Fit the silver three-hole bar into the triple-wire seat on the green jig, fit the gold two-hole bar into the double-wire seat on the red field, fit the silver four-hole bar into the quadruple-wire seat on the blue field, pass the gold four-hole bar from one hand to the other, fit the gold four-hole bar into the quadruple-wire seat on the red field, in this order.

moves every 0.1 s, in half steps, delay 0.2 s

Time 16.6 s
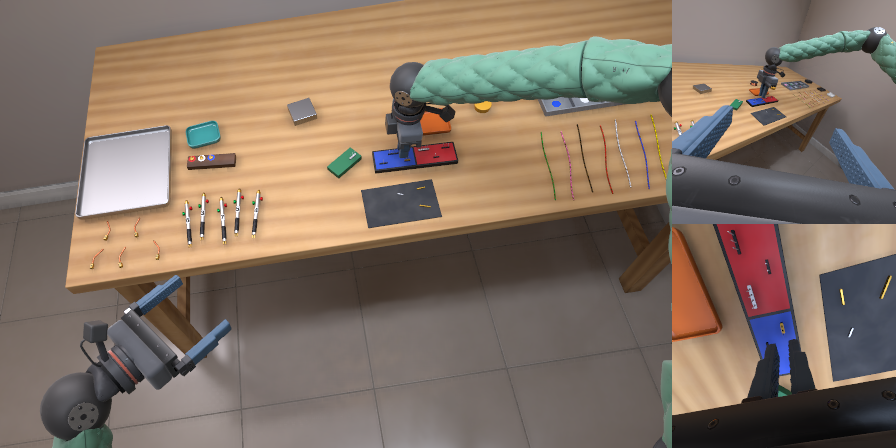C559 R518761450495600500511500401012e619651389 L432694332567514573574491433110e400756187

hold
hold
R499506497
R499516497
R501520498
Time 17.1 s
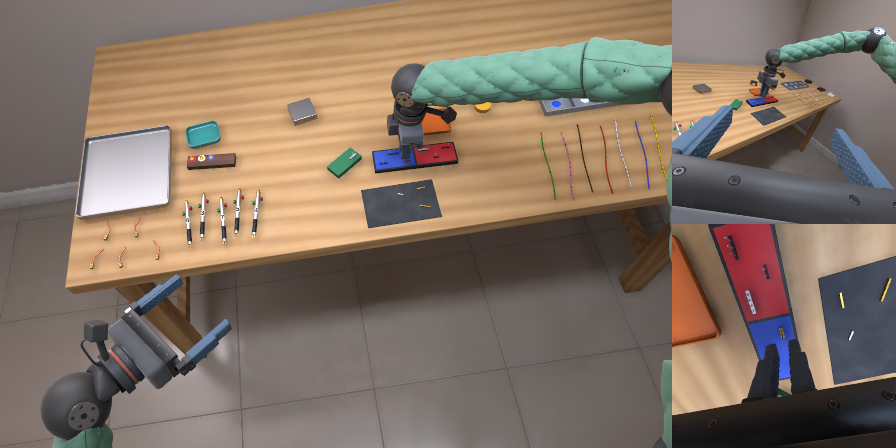C559 R518762450495600499510500400012e619651389 L432694332567514573574491433110e400756187

R501516498
R502514497
R500510496
R499504497502502501500
hold
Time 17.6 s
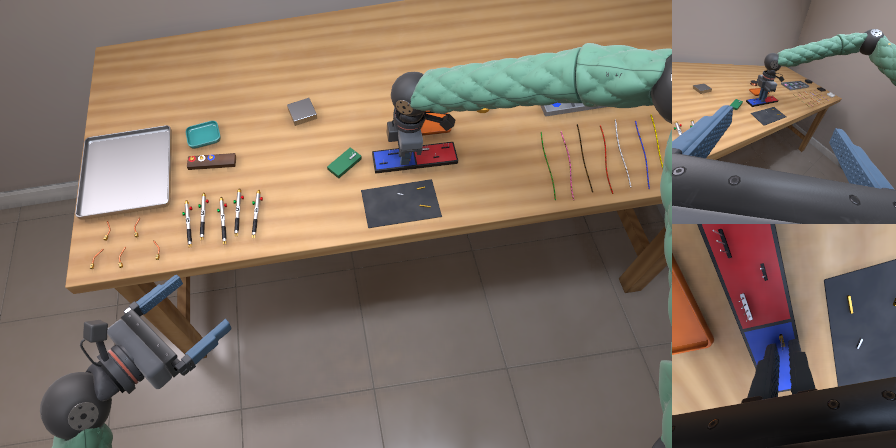C559 R518768450495600499510500400012e618654390 L432694332567514573574491433110e400756187

R501496498500500500500
hold
R502496497500500500497
hold
hold
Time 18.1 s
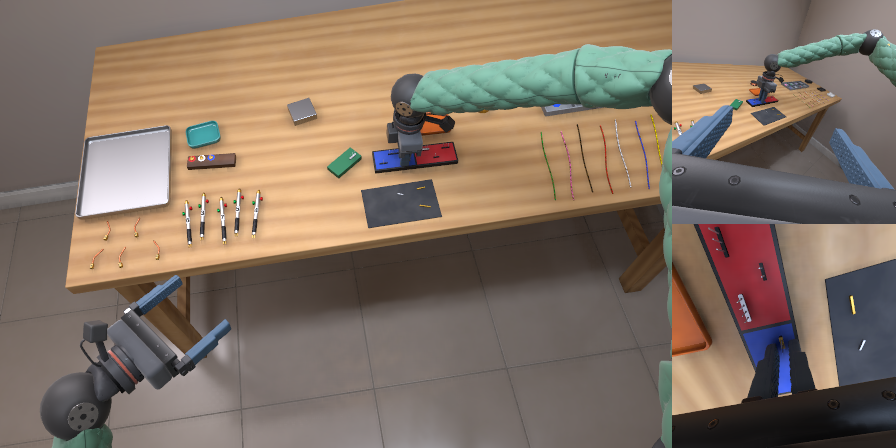C559 R518769450495600499509500400012e618654390 L432694332567514573574491433110e400756187

R499494497500500500497
hold
hold
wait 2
R501482498
R501470498
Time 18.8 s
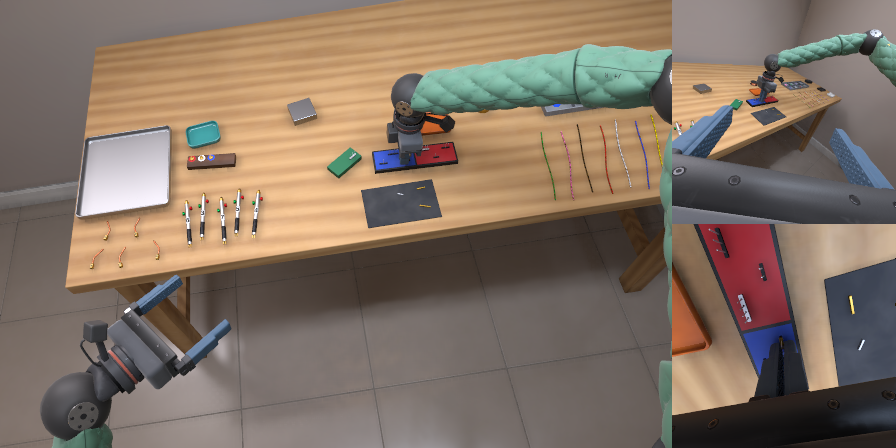C559 R518768450495600499509500400004e618654390 L432694332567514573574491433110e400756187

R502464497
R503464495
R511468497
R523476500
R537488502
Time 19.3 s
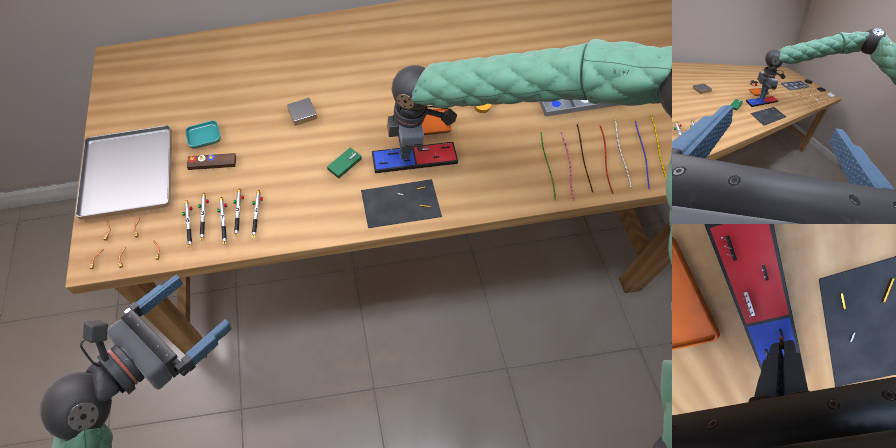C559 R518762450495600499509500400004e620652389 L432694332567514573574491433110e400756187

R548492502
R560496502
R563500502
R544508502
R522514499e490510505
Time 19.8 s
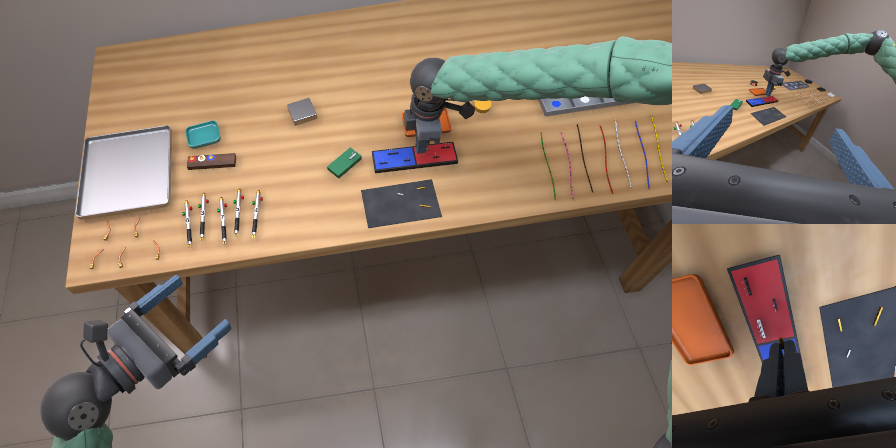C559 R529759451495600499509500400004e631652387 L432694332567514573574491433110e400756187

R507510497
R501500498
L500496496
hold
R502496497
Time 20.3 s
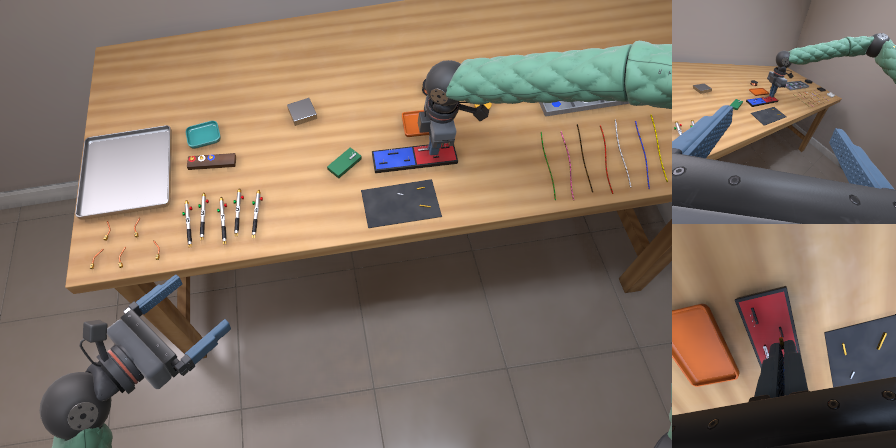C559 R535762451495600499509500400004e635654387 L432694332567514573574491433110e400756188

R502504497
R501510498 L499498497
hold
hold
hold
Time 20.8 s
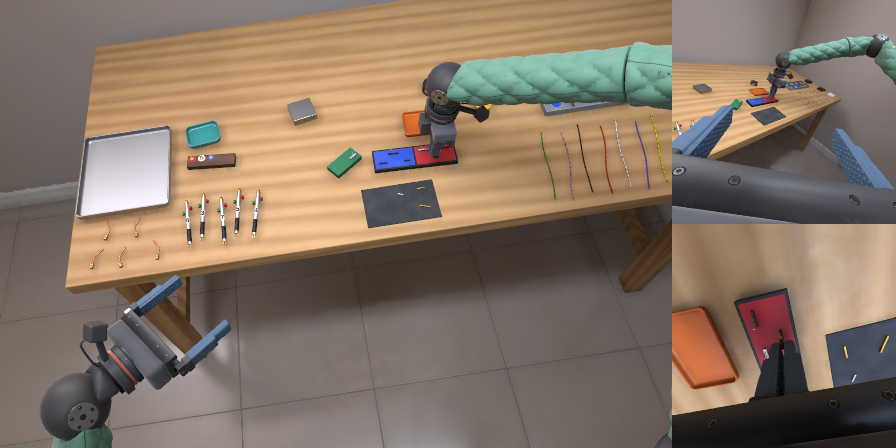C559 R536764451495600499509500400004e635654387 L432694332567514573574491433110e400756187

hold
R500498496
R499502497
R501502498
R501500498
hold
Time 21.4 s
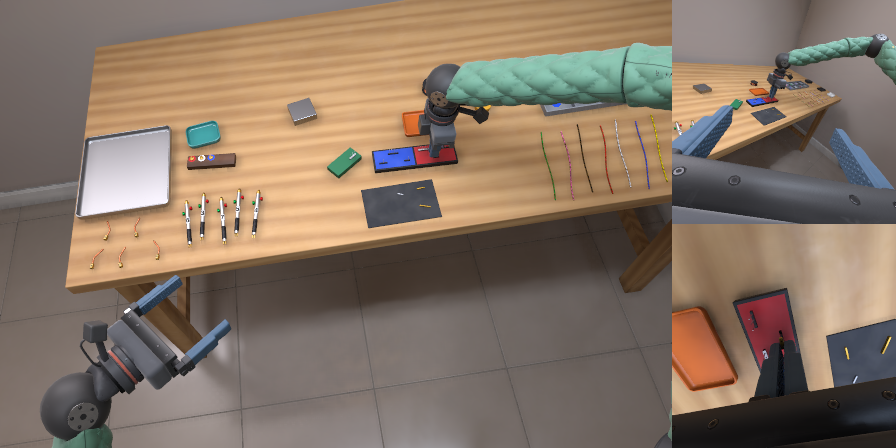C559 R535765451495600499509500400004e635655387 L432694332567514573574491433110e400756187

hold
hold
R500500496
R500506496
R501508498
R501506498
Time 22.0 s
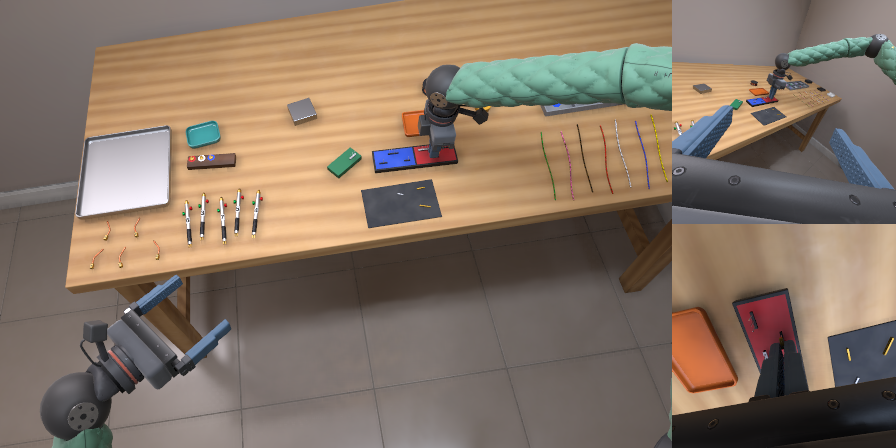C559 R535766451495600499509500400004e634655388 L432694332567514573574491433110e400756187

R501504498
R501504498
hold
hold
R500498496502500501509
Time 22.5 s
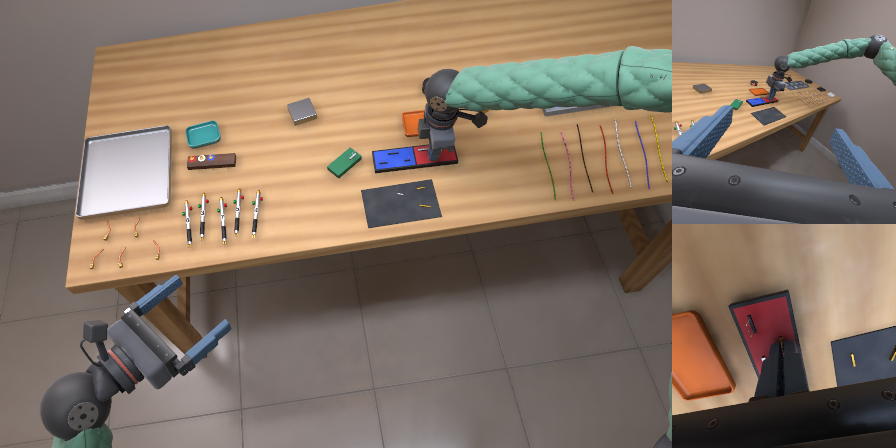C559 R536769451495600499509500400004e634656388 L432694332567514573574491433110e400756187

hold
hold
R501496498
R501490498
R502474497
